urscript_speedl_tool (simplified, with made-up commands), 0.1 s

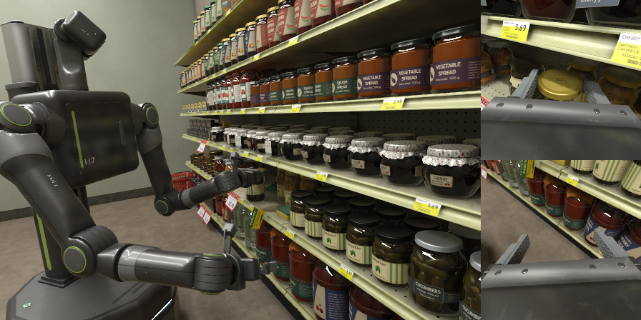R -3 407 710, 38 43 82, 92 -12 -37, 110. L 58 260 1188, 62 1 79, 79 1 -62, 74. Camera 411, -1 17 98, 100 8 0

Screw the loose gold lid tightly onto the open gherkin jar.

right: speedl(in_tool([0.000, 0.000, 0.000, 0.00, 0.00, 0.00]), a=5)
right: rq_move(0)
left: speedl(in_tool([0.028, -0.086, 0.030, 0.57, 0.19, 0.01]), a=5)
left: rq_move(107)
